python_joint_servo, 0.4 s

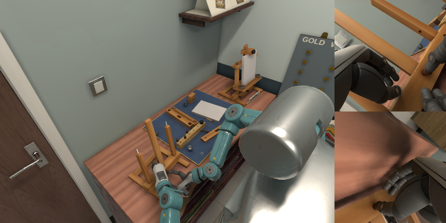R joints 76 21 -122 109 -22 -55 -2, 468 17 838, 98 11 -17, -18 85 -49, 23, tips 14 27 124, 24 64 125, 7 65 126. L joints 21 25 -46 113 -20 -41 39, 515 57 872, 60 -14 -79, -69 41 -60, 7, tips 15 -36 123, 23 -58 125, 6 -58 125. Torso joints 298. Base. Camera 67 376 1696, 56 -53 -64, -72 -69 -6
right.servo_j([1.335, 0.358, -2.132, 1.906, -0.389, -0.954, -0.034])
right.gripper.move(0.023)
right.move_thumb(0.014, 0.027, 0.124)
right.move_index(0.024, 0.064, 0.125)
right.move_middle(0.007, 0.065, 0.126)
left.servo_j([0.365, 0.436, -0.802, 1.975, -0.343, -0.718, 0.679])
left.gripper.move(0.007)
left.move_thumb(0.015, -0.036, 0.123)
left.move_index(0.023, -0.058, 0.125)
left.move_middle(0.006, -0.058, 0.125)
torso.move(0.298)
base.move(0.000, 0.000, 0.000)

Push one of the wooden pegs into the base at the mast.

right.servo_j([1.348, 0.353, -2.126, 1.873, -0.369, -0.921, -0.031])
right.gripper.move(0.007)
right.move_thumb(0.016, 0.033, 0.124)
right.move_index(0.024, 0.065, 0.125)
right.move_middle(0.006, 0.064, 0.126)
left.servo_j([0.359, 0.436, -0.808, 1.952, -0.337, -0.713, 0.683])
left.gripper.move(0.039)
left.move_thumb(0.021, -0.004, 0.126)
torso.move(0.297)
